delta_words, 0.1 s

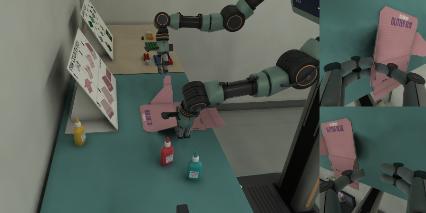R 38 589 1210, 8 90 -44, -17 44 88, 28, tips 0 -23 130, 12 22 131, -12 22 131. L 90 630 861, -12 85 51, -13 -52 84, 3, tips 0 13 128, 12 -7 129, -12 -7 130. Base. Camera 1525, 2 53 85, 100 -3 0

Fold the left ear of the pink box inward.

R down 5 away 2 tipaway 1 cw 1t500501500i500500500m500500500 L down 2 tipaway 0 close 3t500494497i500505497m500506497 B500500500
